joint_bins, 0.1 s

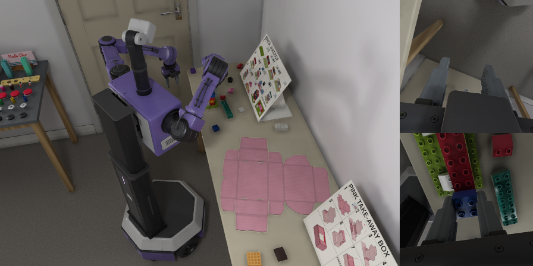R joints 129 -8 42 87 128 63 -17, 472 41 95, 0 -1 -100, 84 -54 0, 30. L joints 90 78 85 135 -60 -105 -15, 367 262 92, 0 1 -100, -96 26 0, 48. Torso joints 687. Base. Camera -523 -1130 1479, 41 53 -74, 76 -65 -5

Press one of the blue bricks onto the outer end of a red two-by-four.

127 127 128 127 127 129 127 0 128 128 128 128 128 128 128 130 128 128 128 128
